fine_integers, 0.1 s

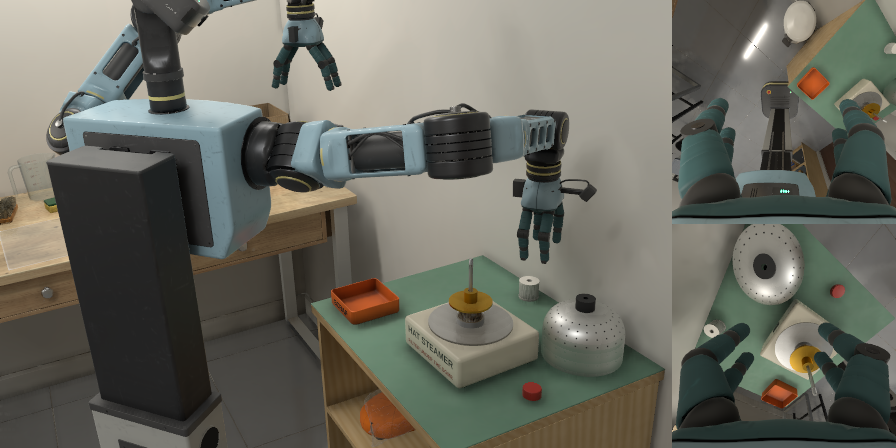R 336 -583 237, 1 -1 -100, -100 8 -1, 70, tips 19 -43 131, 19 43 131, -19 44 131, -19 -44 131. L 473 -46 495, 0 0 -100, 0 -100 0, 112, tips 19 66 131, 19 -66 131, -19 -66 131, -19 66 131. Base. Camera -893 -774 813, 82 41 -39, 42 -91 -6
33612,-58293,23747,21313,-23044,241,7036,1882,-4310,13073,1857,4346,13062,-1857,4358,13070,-1857,-4398,13075,47306,-4585,49509,-31394,-12,62,11170,1857,6611,13104,1857,-6608,13104,-1857,-6608,13104,-1857,6614,13101,0,0,0

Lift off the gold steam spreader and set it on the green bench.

31526,-51517,25458,21250,-23178,48,7057,1876,-4277,13076,1857,4356,13053,-1857,4391,13088,-1857,-4436,13094,47323,-4599,49518,-31410,-11,21,11170,1857,6611,13104,1857,-6608,13104,-1857,-6608,13104,-1857,6614,13101,13,19,-1
